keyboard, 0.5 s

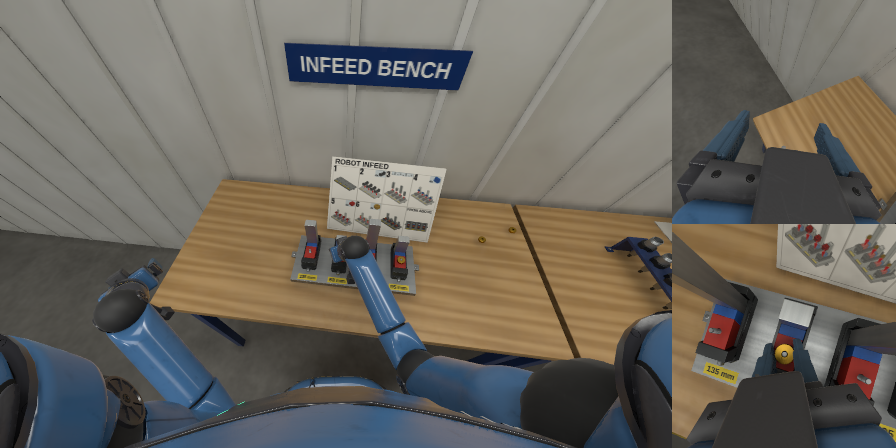R 14 768 456, -17 87 47, 94 0 34, 27. L -517 586 274, -56 60 57, 68 -5 73, 94. Base. Camera 851, 0 80 61, 100 0 0

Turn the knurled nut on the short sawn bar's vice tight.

R> f1 e54 x27
